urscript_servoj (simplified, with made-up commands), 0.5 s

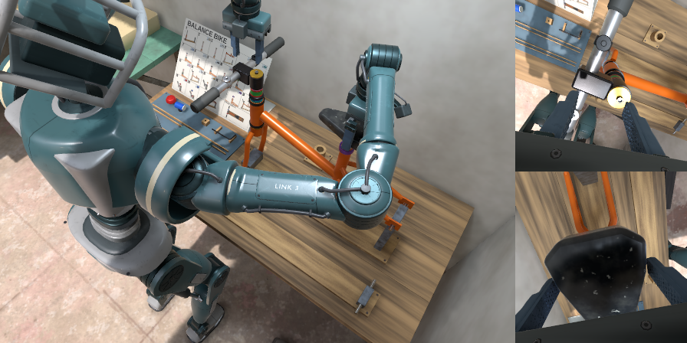R joints 109 69 -96 94 -83 101 117, 447 -404 425, 0 -1 -100, -100 3 0, 110. L joints 114 1 -94 69 -66 95 77, 457 -59 489, 0 0 -100, 14 -99 0, 56. Torso joints 459. Base. Camera -185 -549 1106, 47 33 -82, 58 -81 0
right: servoj([1.8976, 1.2039, -1.6757, 1.6426, -1.4448, 1.7652, 2.0488])
right: rq_move(1)
left: servoj([1.9980, 0.0098, -1.6385, 1.2070, -1.1491, 1.6655, 1.3477])
left: rq_move(125)
set_torso([0.459])
set_base([0.000, 0.000, 0.0000])

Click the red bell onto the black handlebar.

right: servoj([1.9568, 1.1912, -1.7075, 1.6262, -1.4217, 1.7879, 2.0452])
left: servoj([1.9861, 0.3761, -1.6606, 1.5189, -1.1869, 1.6605, 1.2872])
set_base([0.000, 0.000, -0.0003])
